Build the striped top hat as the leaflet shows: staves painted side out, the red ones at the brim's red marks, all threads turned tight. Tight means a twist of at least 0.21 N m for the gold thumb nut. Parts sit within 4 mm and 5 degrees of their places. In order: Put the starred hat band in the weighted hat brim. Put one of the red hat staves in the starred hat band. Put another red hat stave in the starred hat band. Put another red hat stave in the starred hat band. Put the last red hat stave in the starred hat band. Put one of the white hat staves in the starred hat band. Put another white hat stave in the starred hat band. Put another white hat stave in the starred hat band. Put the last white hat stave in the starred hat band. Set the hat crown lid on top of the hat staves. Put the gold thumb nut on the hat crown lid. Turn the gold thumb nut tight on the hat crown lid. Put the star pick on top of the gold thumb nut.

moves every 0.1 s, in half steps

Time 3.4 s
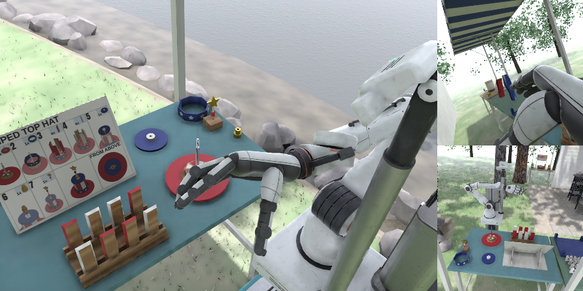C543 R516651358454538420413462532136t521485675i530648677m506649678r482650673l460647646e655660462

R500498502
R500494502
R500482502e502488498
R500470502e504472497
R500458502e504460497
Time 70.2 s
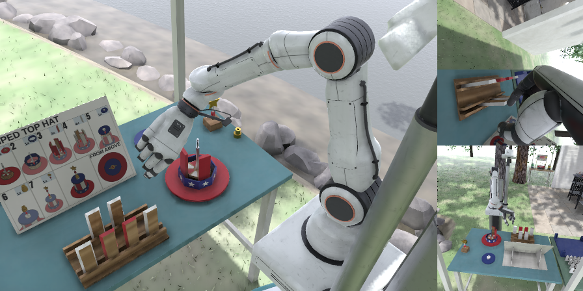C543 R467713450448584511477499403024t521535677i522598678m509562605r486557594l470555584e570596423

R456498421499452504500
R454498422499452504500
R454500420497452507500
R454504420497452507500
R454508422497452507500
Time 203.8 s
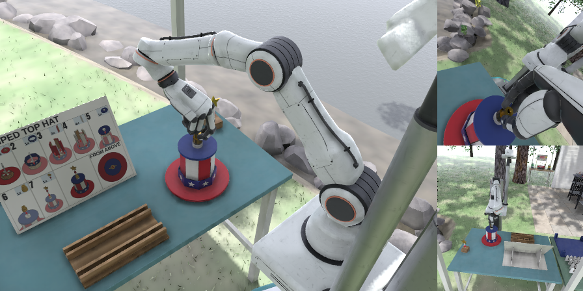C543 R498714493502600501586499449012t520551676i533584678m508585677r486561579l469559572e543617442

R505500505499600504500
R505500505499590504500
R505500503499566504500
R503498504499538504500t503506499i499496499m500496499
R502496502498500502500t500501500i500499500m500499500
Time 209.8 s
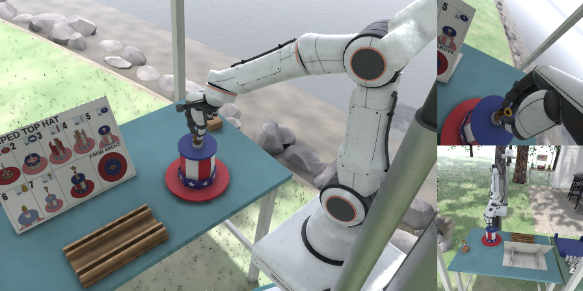C543 R500714492501600500463500593013t523548676i533584678m508581677r486557589l470556581e584592411

R502496502500498502500t499512497m500498499r500500496
Rr500501496l500501497
Rr500501496l500501497
R502496502500510500500t498512496r499501496l500501497
R502498502498528500500r499501496l500501497
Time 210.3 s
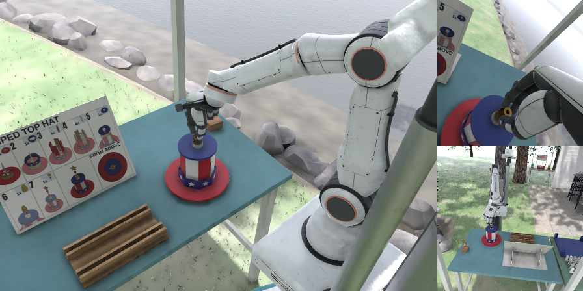C543 R500714492500600500469500595013t523549676i534584677m508581677r486558583l470558575e584592410

R500498502498554500500l500501497
R500498502500576498500r500502498
R498498502502592498500t501511497r500502498l500501498
R498498502502598498500t503511497i499497499m500497499
R498498502500600498500r499502499
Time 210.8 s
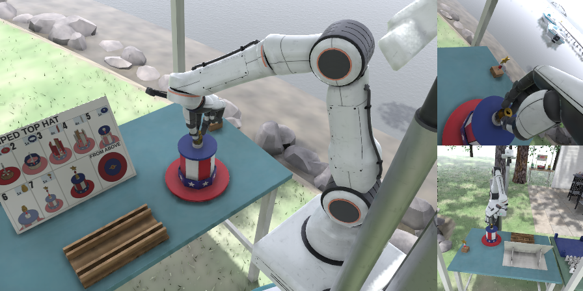C543 R499714492499600500546500589012t519549676i533583677m509582677r486560580l469560572e570595417

R499498504498604498500
R499498504497608496500
R499498504497610496500
R499500504498608498500t505512497i499497499m500495498
R501500506498610500500
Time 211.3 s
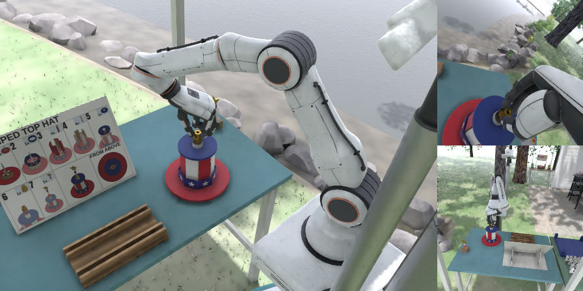C543 R498714492500600500600500506012t520550676i533583677m509583677r485561580l469560572e548609432

R503500506498610500500
R503500506498610500500
R503500506498606500500
R505500505498598502500t504510497i499494498
R505500505498584502500
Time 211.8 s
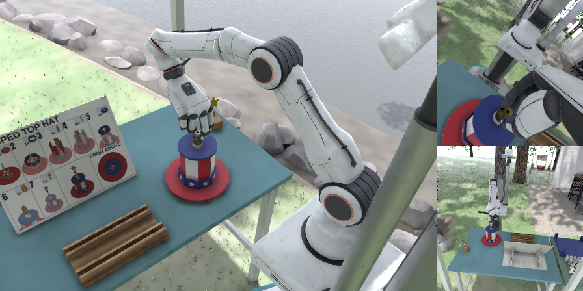C543 R498714493502600500559499420012t521551676i533584677m509583677r485561580l469560572e545620448

R505500505498564502500
R505500503501532504500t502505499i499496499m500496499
R505500503501492504500t500501500i500499500m500499500
R502502502498456502500t500499500i500501500m500501500
R502502502498426502500t500498500i500502500m500502500
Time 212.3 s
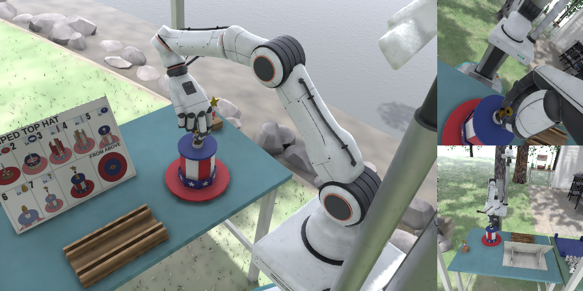C543 R498714493500600499560499420014t521550676i533586678m509584678r485561580l469560572e547620450

R502502500500406502500t500498500i500502500m500502500
R502498498502394500500t500497500i500502500m500502500
R502496498502392498500t500493500i500506500m500507500r500499502l500499502
R502496498500390498500i500504500m500507500r500499505l501497507
R502496498500388498500m501506500r500498505l501498505
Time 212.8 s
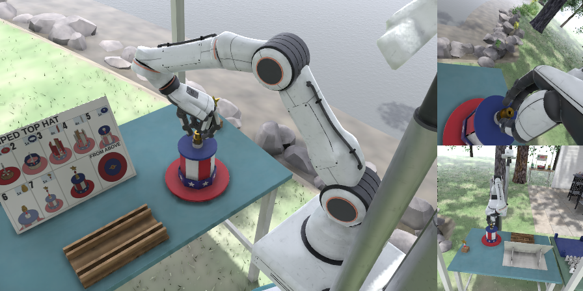C543 R499714493500600499600500508028t521543676i533592678m509592678r485560583l469557576e546612436

R503496495502388500500t500498500m500501500r500498509l501498508
R503494493502390500500t500505500i500496500m500495500r500497510l501498507
R503494495500392500500t500504500m500490500
R504496497500392500500i500496500m500495500
R506496497502396500500t500503500i500496500m500495500
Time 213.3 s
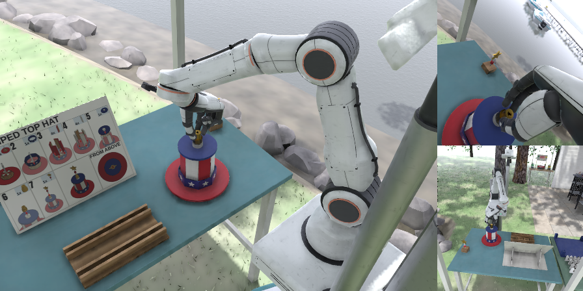C543 R499714493501600499544501590020t521545676i533588678m509586678r486557594l469555584e564598420

R507496495500400502500t500498500i500496500
R507496495500404502500t500499500i500501500m500499500
R508496497500414502500t500504499i500500499m500499499r500501498l501501499
R506496499500430502500t501510498i500497499m500496498r500500496l501501496
R504496499501458504500t500499500i500501500m500499500r500500499l501500499
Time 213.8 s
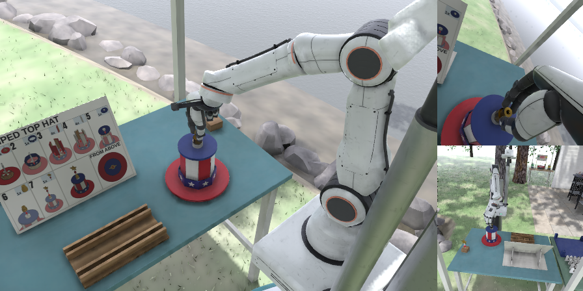C543 R500714492501600499469501595015t522547676i533585677m509582677r486557591l470556582e582592412

R502496500501500504500t499499501i500501501m500501501r500500502l500500502
R502498500500538502500t499503499i500501500m500501500r500500501l500500502
R500498500500568500500t500510498i500497499m500497499r500501497l500501497
R498498500502586498500t501513496i499494498m500494497r500500496l501501496
R496498501502596498500m500495498r500500496l501501496
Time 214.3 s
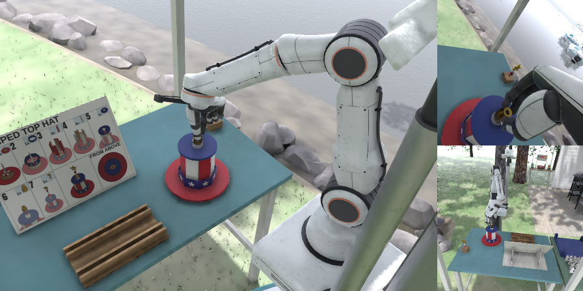C543 R500714492500600499521501598013t519548676i533583677m509581677r486557590l470557581e575593414

R496498501500570498500t503511497r500500496l501501497
R498498500500532498500t504511497r500501496l501501497
Ri500498500r500501496l500501497
Rr500501496l500501497
R502498500500500500500t505511497r500501496l500501497
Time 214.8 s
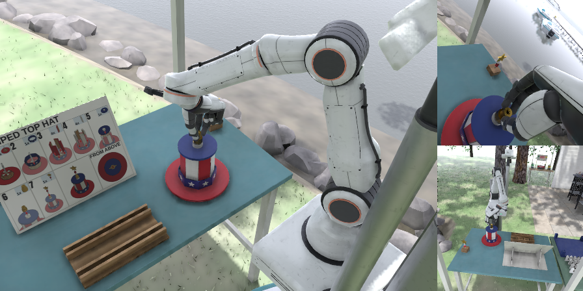C543 R500714492500600500543500590012t519549676i533583677m509581677r486558584l469558576e567596418

hold
Ri499497499r500501497l500501497
hold
Rr499502498
Rt503508498m500497499
Rt501503500i500499500m500499500r500500501
Rt500499500i500501500m500501500l500500501
Rt500499500m500501500
